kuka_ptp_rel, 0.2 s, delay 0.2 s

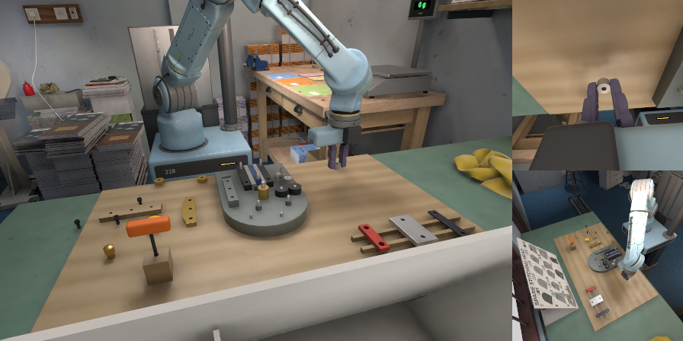R joints -28 42 21 95 -34 54 38, 473 364 65, 1 0 -100, 8 -100 0, 17. Torso joints 507. Camera 1021 46 349, -88 19 -44, 23 97 -4

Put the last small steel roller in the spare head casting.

PTP_REL {A1 3.93, A2 -4.26, A3 -0.25, A4 7.40, A5 2.04, A6 -4.03, A7 -0.37}
GRIP(0.0)
